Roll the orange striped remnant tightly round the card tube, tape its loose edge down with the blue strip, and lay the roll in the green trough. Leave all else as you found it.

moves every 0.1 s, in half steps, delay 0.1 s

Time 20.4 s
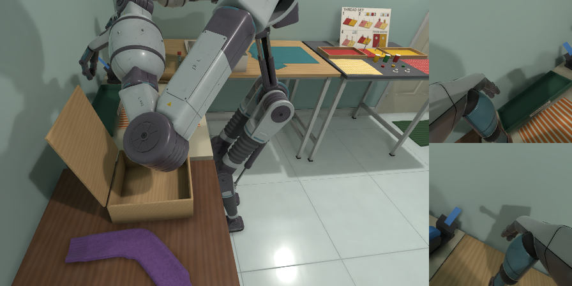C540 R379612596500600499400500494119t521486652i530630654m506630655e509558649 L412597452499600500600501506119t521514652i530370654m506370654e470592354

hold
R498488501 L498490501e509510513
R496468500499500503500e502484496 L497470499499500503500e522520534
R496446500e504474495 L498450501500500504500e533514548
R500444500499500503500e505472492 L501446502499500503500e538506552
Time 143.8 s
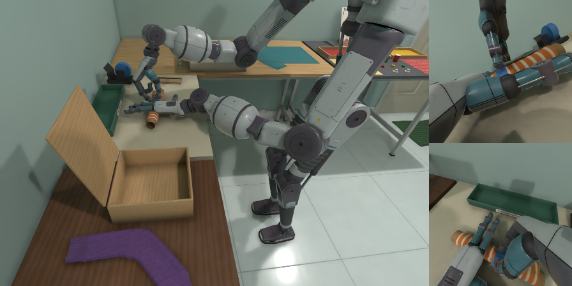C540 R440638486542586471409540488007t521539653i523579655m509554592e542608552 L439663471453588502588547511119t655491550i537323619m506310625e577619397

R514498500498500523500i500499499
R507500500499500513500
hold
hold
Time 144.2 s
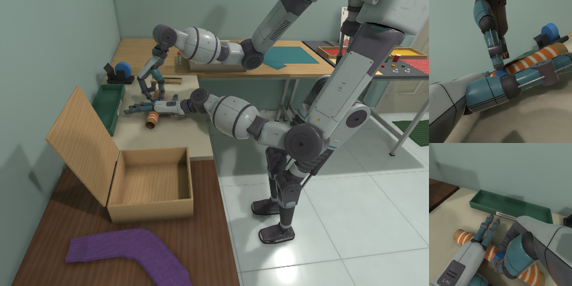C540 R441637486532590471405530488007t521539653i523578654m509554593e548610554 L439663471453588502588547511119t655491550i537323619m506310625e577619397

hold
hold
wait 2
R498496501
R498492501
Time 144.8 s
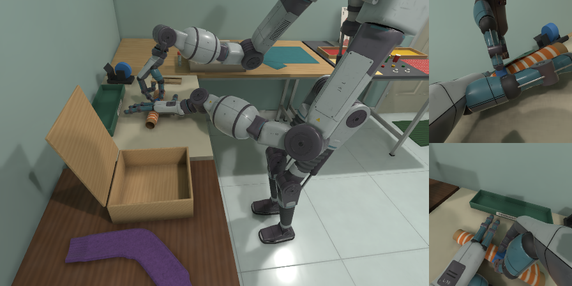C540 R441637486533590470405530488007t521539653i523578654m509554593e548610554 L439663471453588502588547511119t655491550i537323619m506310625e577619397

R500486500
R504482500 L503502501
R512482500 L511502502500506500500
R519486500 L519502504500510500500
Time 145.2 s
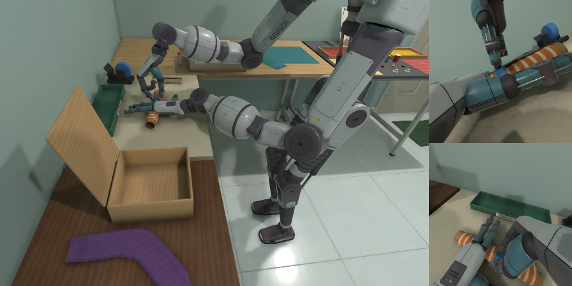C540 R442634486532590471405530488007t521539653i523578654m509554593e548610555 L440663471453588503588547510119t655491550i537323619m506310625e577619396

R521490499 L527502504500512500500
R516492499 L529502505500510500500
L532500505500506500500
R503500501 L533500503e520500483
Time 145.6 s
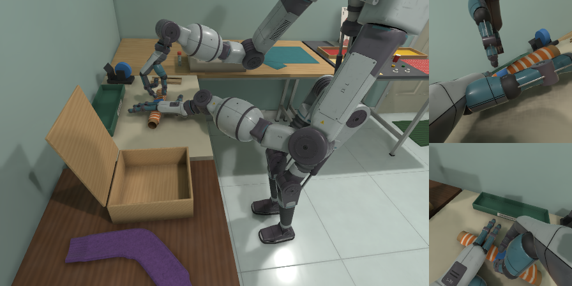C540 R445632486532590471405530488007t521539653i523578654m509554593e550610555 L445663472453588506588547504119t655491550i537323619m506310625e580619392

L529500500
L519500500
L513502501
hold
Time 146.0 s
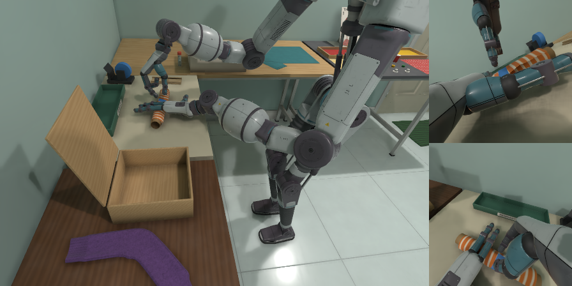C540 R445632486533590471405530488007t521539653i523578654m509554593e550610555 L450663472453588506588547504119t655491550i537323619m506310625e583620390

hold
hold
R503502501503500508500t500495500i499505500
R506504498508502516500t500491500i499508500
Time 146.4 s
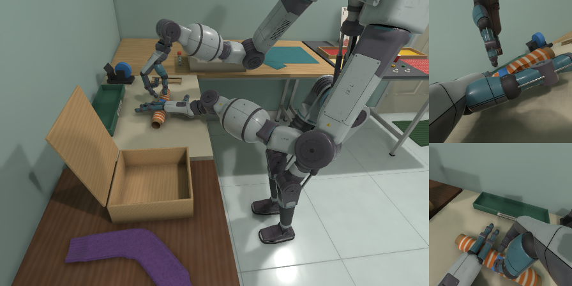C540 R445632486532590471405530488007t521539653i523578654m509554593e550611556 L450663472453588506588547504119t655491550i537323619m506310625e583620390

R511506498511502524500t500488500i498511500 L500502500
R512504497515504531500t500488500i498512500
R515508497516504532500t500488500i499512500
R514510496514504534500t500488500i499511500
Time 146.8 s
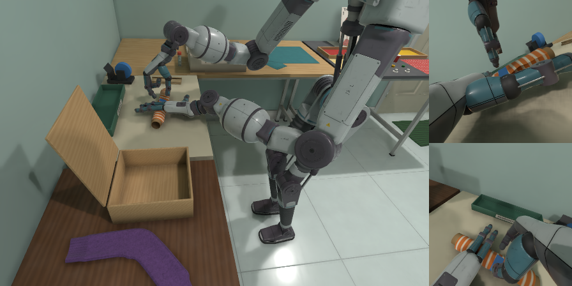C540 R447633486512597480401510493029t521524653i522593654m509554593e559613558 L450663472453588506588547504119t655491550i537323619m506310625e583620390

R511516495513502532500
R509522496513502527500i500504500
R505528497510502520500
R503532498505502511500
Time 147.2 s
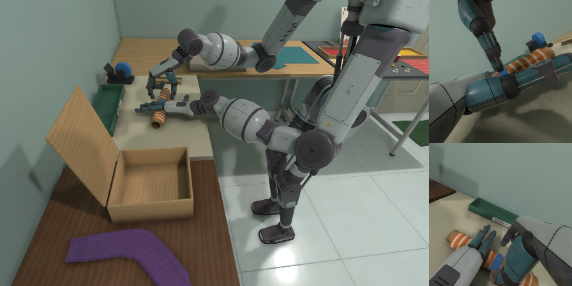C540 R448636485494599488400493494041t521516653i521600654m509554593e568616559 L450663472453588506588547504119t655491550i537323619m506310625e583620390

R500530500
R500524500
R500512500
hold
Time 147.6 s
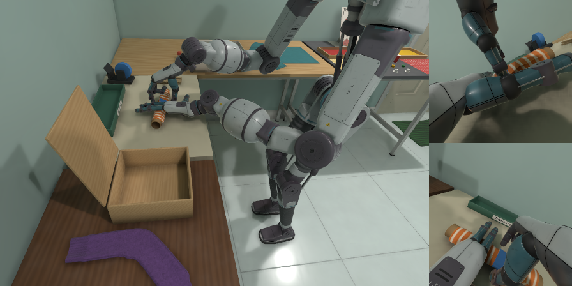C540 R448642485491599489401490495041t521515653i521600654m509554593e570617559 L450663472453588506588547504119t655491550i537323619m506310625e583620390

hold
hold
R500506500t500503500i500498500
R498512501t500507500i500495500
R498514501
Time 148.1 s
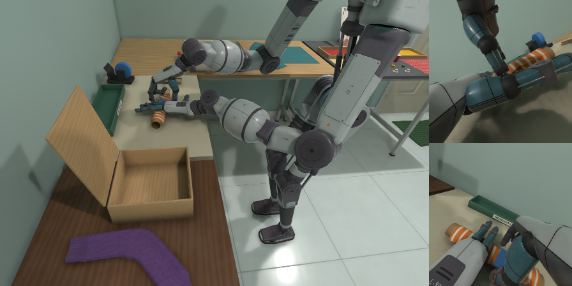C540 R448643485491599489401490495040t521517653i521599654m509554593e571617559 L450663472453588506588547504119t655491550i537323619m506310625e583620390

R497514499i500495500
Rt500503500i500495500
Rt500503500
R498500501t500503500i500496500
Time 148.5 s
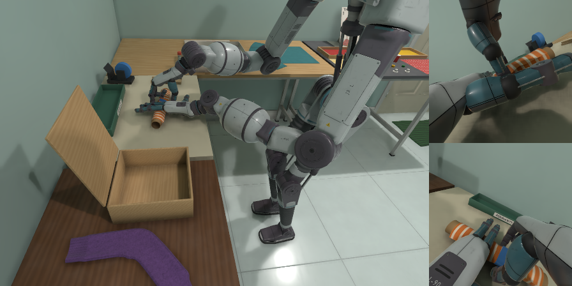C540 R448645485491599489401490495030t521523653i522593654m509554593e571617559 L450663472453588506588547504119t655491550i537322619m506310625e583620390

R497500502t500503500i500496500
Rt500503500i500496500
R497500499t500504500i500496500
Ri500496500
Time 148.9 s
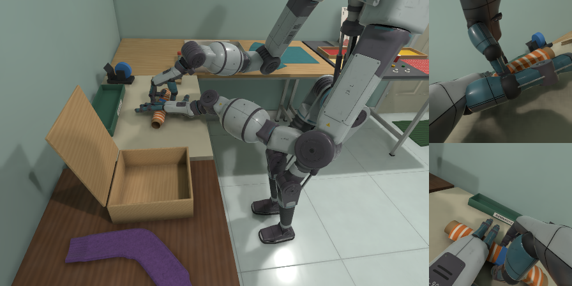C540 R447645485491599489401490495025t521526653i522589655m509554593e571617559 L450663472453588506588547504119t655491550i537322619m506310625e583620390

Rt500504500i500495500
Rt501504500i501495500
Ri501494500
Rt500505500i500498500
Rt500501500i500497499
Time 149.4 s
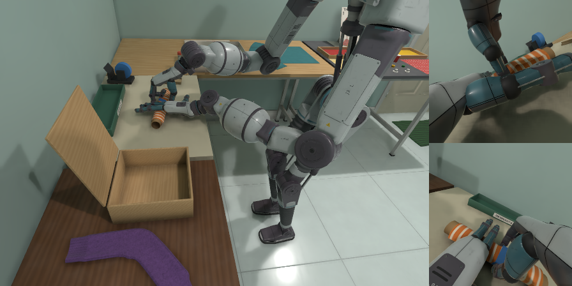C540 R447645485491599489401490495022t521528653i522587655m509554593e571617559 L450663472453588506588547504119t655491550i537322619m506310625e583620390

Rt500507499i501490498m500500499
Rt501514497i502484496m500500496
Rt502519496i503480496
Rm500500496
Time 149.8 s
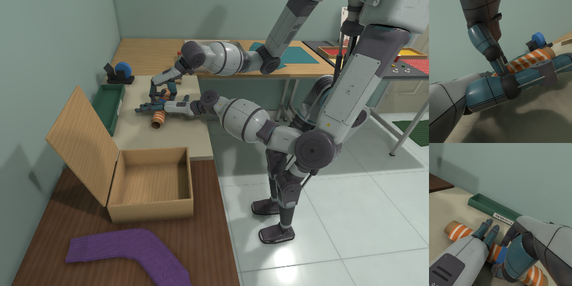C540 R447645485491599489401490495021t521529653i522587655m509554590e571617558 L450663472453588506588547504119t655491550i537322619m506310625e583620390

Rm500500496 L500500500
Ri503480495m500500496 L500494500
Rm500500496 L503486501
Rm500500496 L512472500
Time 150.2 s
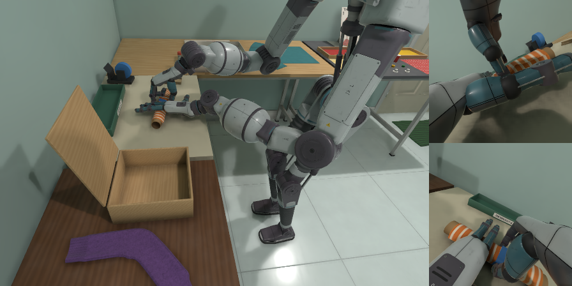C540 R447645485491599489401490495021t521529653i522587655m509554585e571617558 L450662472453588506588547504119t655491550i537323619m506310625e583620389

Rm500500496 L527462497
R500500500m500500496 L549460487
R500496500m500501497 L570464479e547498455
R500482500 L583466470
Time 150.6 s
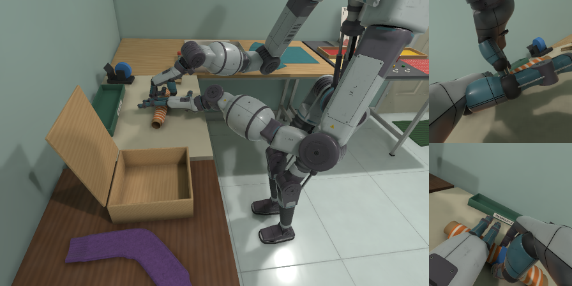C540 R447645485491599489401490495022t521528654i522586655m509554580e570617559 L458655471453588506588547504119t655491550i537323619m506310625e590620384

R497468499m500501499 L586468468
R481454496500498500500m500501499 L589472469e570490450
R462452496500496500500 L592476469e570486450
R432452491500492500500 L592478469e570484450
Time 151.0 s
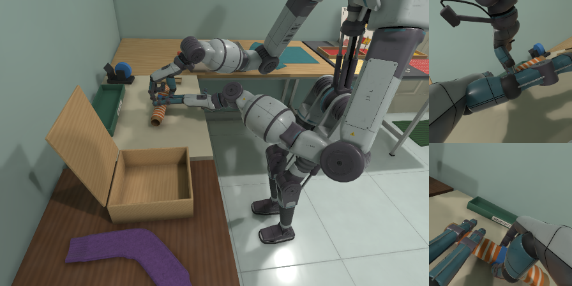C540 R445638485491599489401490494022t521528654i522586655m509556579e565616558 L476649464453588506588547504119t655491550i537323619m506310625e604618373

R413460490502490499500 L592480469
R397472488502490499500 L592482469
R393484488500492500500 L590482470
R393494488498492501500e416462473 L575486476e558476460
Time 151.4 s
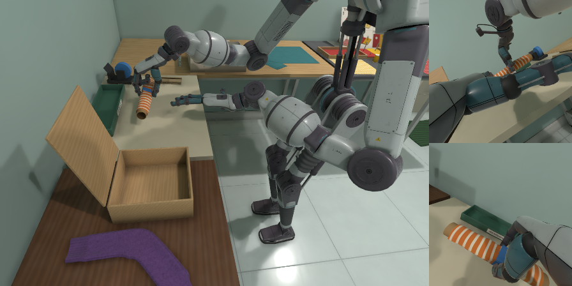C540 R426630483492599489401491488022t521528654i522586655m509556579e546609554 L495644457453588506588547504119t655491550i537323619m506310625e620614364

R394496487498492501500e418460472 L555488481
R397500488498492501500e423460469 L527494490
R404506488e432462465
R413506490499498503500
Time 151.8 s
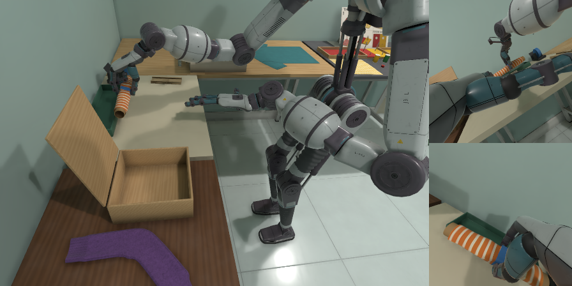C540 R405630480494599488402492482022t521528654i522586655m509556579e530601547 L505642454453588506588547504119t655491550i537323619m506310625e625611360

R424504489
R442508492
R461506494
R478502500
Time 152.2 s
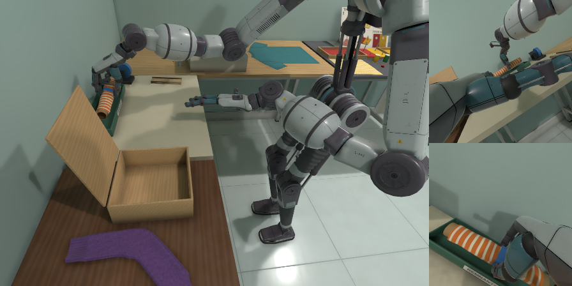C540 R390631478493599488402491481022t521528654i522586655m509556579e521595541 L504642454453588506588547504119t655491550i537323619m506310625e625611360

R493502500
hold
R502500499
hold
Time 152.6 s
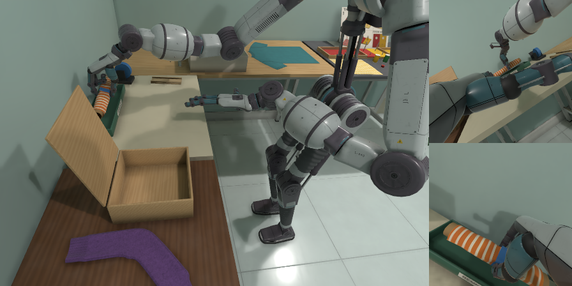C540 R389631478492599488402490482022t521528654i522586655m509556579e520594540 L504642454453588506588547504119t655491550i537323619m506310625e625611360

hold
R498512501
R497524499
R497538499
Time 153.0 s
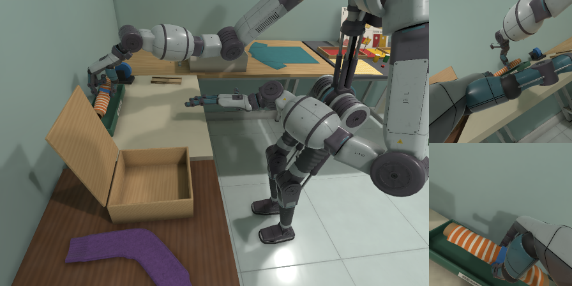C540 R388634478492599488402490482022t521528654i522586655m509556579e521595540 L504642454453588506588547504119t655491550i537323619m506310625e625611360

R497544499
R497544499
R500536500
R500524500
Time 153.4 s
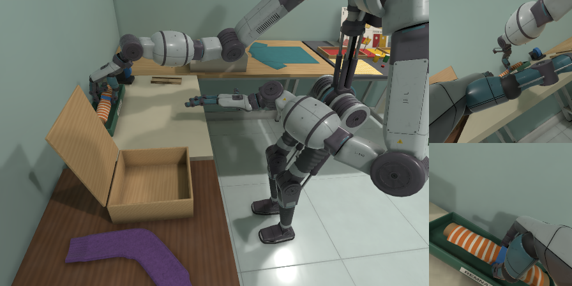C540 R388643478493599488402490482022t521528654i522586655m509556579e521596538 L504642454453588506588547504119t655491550i537323619m506310625e625611360

R501516502
hold
hold
L500500500
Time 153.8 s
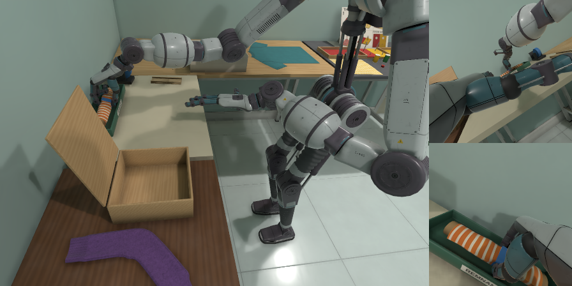C540 R388643478492599488402490482022t521528654i522586655m509556579e522596538 L505642454453588506588547504119t655491550i537323619m506310625e625611360

hold
R500508500t502518496
R502508499t501513497i502487497m500499503
Rt500503499i500498499m500498509
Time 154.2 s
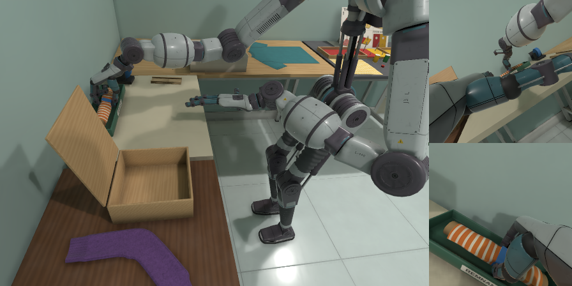C540 R388643478492599488402490482022t521528653i522586655m509556579e522596538 L505642454453588506588547504119t655491550i537323619m506310625e625611360

R502504499t500496500i499506500m500499508
R501498502t500494500i499506500m500498510
R501486502t501494500i499506500m499500507
R504474502t501494500i500503500
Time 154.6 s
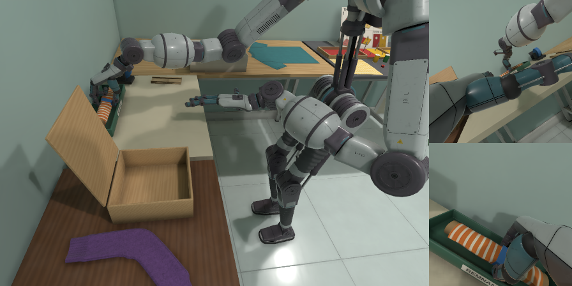C540 R388642478492599488402490482029t521523653i521593655m509553592e522596538 L504642454453588506588547504119t655491550i537323619m506310625e625611360

R506464501t501497500
R506456501t500499500i500499500
R507448500t500501500
R513442501
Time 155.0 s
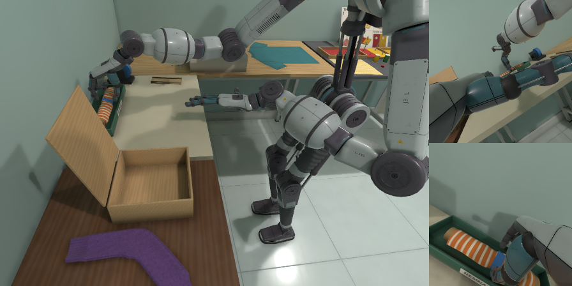C540 R389634478492599488402490482032t522522653i522593655m508554592e522595540 L504642454453588506588547504119t655491550i537323619m506310625e625611360

R526434507
R542424513t500501500
R556422521
R566428524
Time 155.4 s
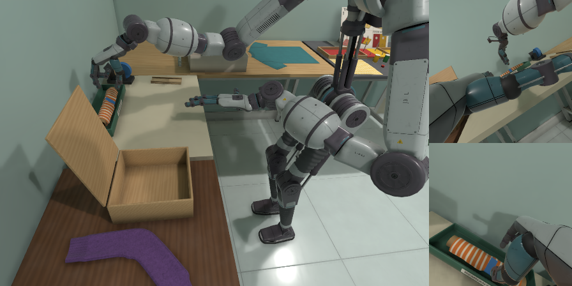C540 R397619481492599488402489482030t522523653i522593655m508554592e525597546 L504642454453588506588547504119t655491550i537323619m506310625e625611360

R576442532e534512557
R583456540
R587464546
R590464547
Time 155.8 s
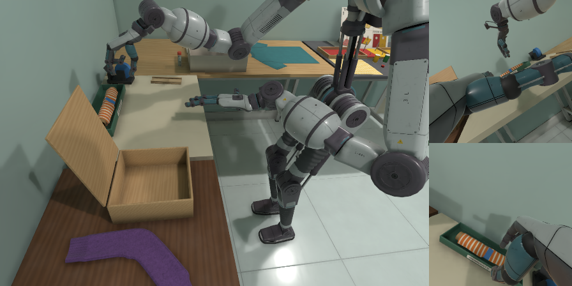C540 R414608489491599488402489482030t522523653i522593655m508554592e534600558 L505642454453588506588547504119t655491550i537323619m506310625e625611359

R589466545
R585470543
R568476535
R547484525
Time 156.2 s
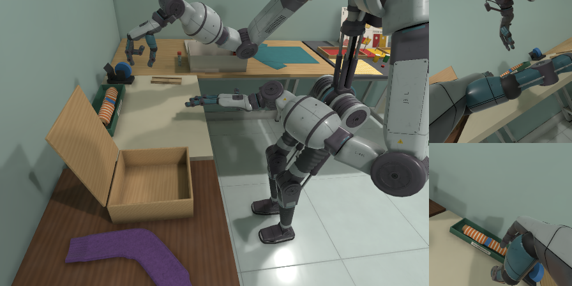C540 R431602497491599488402489482030t522523653i522593655m508554592e544602569 L505642454453588506588547504119t655491550i537323619m506310625e625611359

R522494512
hold
R500502500
hold
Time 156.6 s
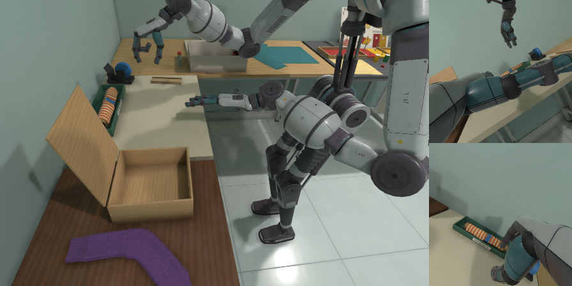C540 R434601499492599488402490482030t522523653i522593655m508554592e546602571 L504642454453588506588547504119t655491550i537323619m506310625e625611360

hold
hold
hold
hold
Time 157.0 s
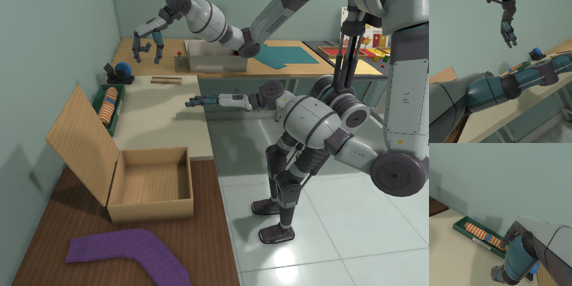C540 R434601499492599488402490482030t522523653i522593655m508554592e546602571 L505642454453588506588547504119t655491550i537323619m506310625e625611360

hold
hold
hold
hold
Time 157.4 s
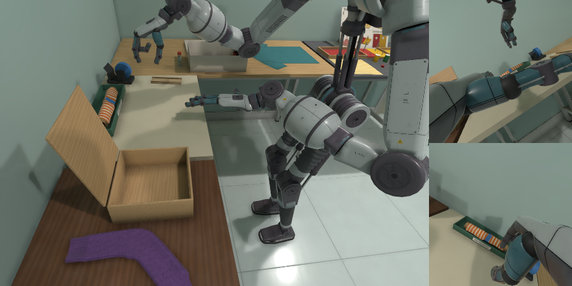C540 R434601499492599488402490482030t522523653i522593655m508554592e546602571 L505642454453588506588547504119t655491550i537323619m506310625e625611360

done
